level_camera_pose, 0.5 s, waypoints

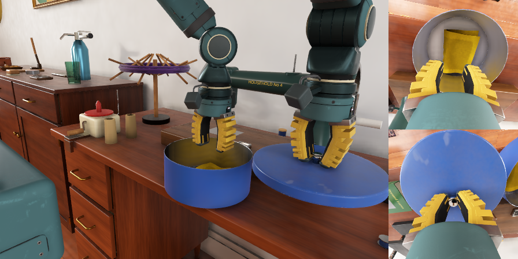R 201 157 392, 0 100 0, -75 0 66, 14. L 44 189 536, 0 100 0, -75 0 66, 38. Camera 299, 1 29 96, 100 -2 0
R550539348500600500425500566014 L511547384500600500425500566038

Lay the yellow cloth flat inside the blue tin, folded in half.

R550539348500600500425500566003 L517560380500600501435500576030
